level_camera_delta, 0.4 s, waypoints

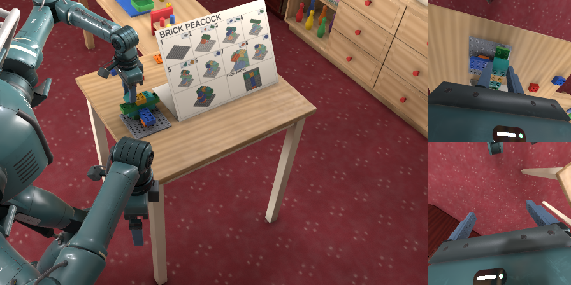R -114 864 564, 0 100 0, -6 0 100, 110. L -208 972 1083, -1 100 0, -54 -1 84, 31. Base. Camera 1077, 4 74 68, 100 -6 0

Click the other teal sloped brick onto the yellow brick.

L501513501500500500470 B500500500
